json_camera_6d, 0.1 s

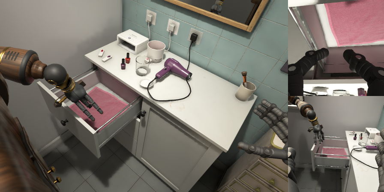R 298 81 486, -78 -50 37, 63 -62 48, 126, tips 0 -75 145, 23 74 147, 0 74 147, -23 74 147. L -268 29 849, 21 46 86, -64 -60 48, 22, tips 0 21 145, 23 -103 129, 0 -19 147, -23 -103 129. Camera 1503, 9 -69 -72
{"right": {"position": [0.298, 0.081, 0.486], "rotation": [0.011, -0.607, -0.795, 0.626, -0.615, 0.479], "gripper": 0.126, "thumb": [0.000, -0.075, 0.145], "index": [0.023, 0.074, 0.147], "middle": [0.000, 0.074, 0.147], "ring": [-0.023, 0.074, 0.147]}, "left": {"position": [-0.268, 0.029, 0.849], "rotation": [-0.740, 0.652, -0.164, -0.638, -0.603, 0.478], "gripper": 0.022, "thumb": [0.000, 0.021, 0.145], "index": [0.023, -0.103, 0.129], "middle": [0.000, -0.019, 0.147], "ring": [-0.023, -0.103, 0.129]}}

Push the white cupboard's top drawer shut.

{"right": {"position": [0.299, 0.082, 0.486], "rotation": [0.012, -0.607, -0.795, 0.626, -0.616, 0.479], "gripper": 0.126, "thumb": [0.000, -0.075, 0.145], "index": [0.023, 0.074, 0.147], "middle": [0.000, 0.074, 0.147], "ring": [-0.023, 0.074, 0.147]}, "left": {"position": [-0.283, 0.048, 0.822], "rotation": [-0.760, 0.587, -0.279, -0.637, -0.592, 0.493], "gripper": 0.012, "thumb": [0.000, 0.016, 0.145], "index": [0.023, -0.102, 0.129], "middle": [0.000, -0.013, 0.147], "ring": [-0.023, -0.103, 0.129]}}
